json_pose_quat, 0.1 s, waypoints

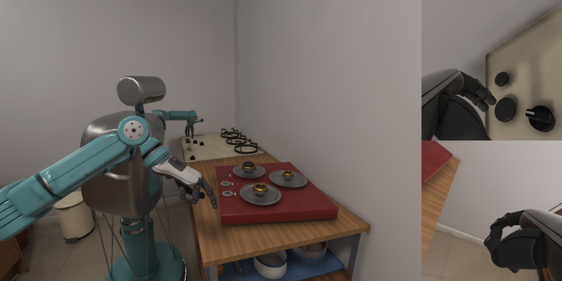R 402 -440 233, 0 0 -100, 99 -17 0, 0, tips 32 78 95, 29 110 121, 5 40 64. L 186 785 77, 0 -1 -100, 61 -80 1, 65, tips 15 -7 125, 21 -87 126, 4 -87 125. Base. Camera 500 -856 529, -8 95 -29, 100 7 -5
{"right": {"position": [0.402, -0.440, 0.233], "rotation": [0.001, 0.763, 0.646, 0.001], "gripper": 0.000, "thumb": [0.032, 0.078, 0.095], "index": [0.029, 0.110, 0.121], "middle": [0.005, 0.040, 0.064]}, "left": {"position": [0.186, 0.785, 0.077], "rotation": [0.004, 0.947, 0.320, -0.002], "gripper": 0.065, "thumb": [0.015, -0.007, 0.125], "index": [0.021, -0.087, 0.126], "middle": [0.004, -0.087, 0.125]}, "base": [0.000, 0.000, 0.000]}

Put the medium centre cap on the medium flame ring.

{"right": {"position": [0.403, -0.440, 0.233], "rotation": [0.001, 0.763, 0.647, -0.001]}, "left": {"position": [0.172, 0.808, 0.071], "rotation": [0.001, 0.936, 0.353, 0.000], "gripper": 0.066}}
